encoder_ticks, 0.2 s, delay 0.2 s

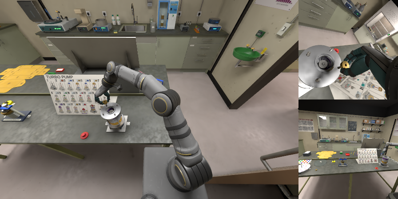R joints -22 47 36 54 13 71 -75, 391 428 221, -2 5 -100, -46 89 5, 21, tips 13 22 105, 20 54 105, 5 55 105. Torso joints 570. Base. Head 0 50. Camera 17 160 687, 64 0 -77, 0 -100 0
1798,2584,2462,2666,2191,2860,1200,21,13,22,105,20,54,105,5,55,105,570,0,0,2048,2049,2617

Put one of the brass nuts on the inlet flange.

1803,2587,2462,2686,2192,2841,1190,6,13,27,104,20,52,105,5,53,104,570,0,0,2048,2049,2617
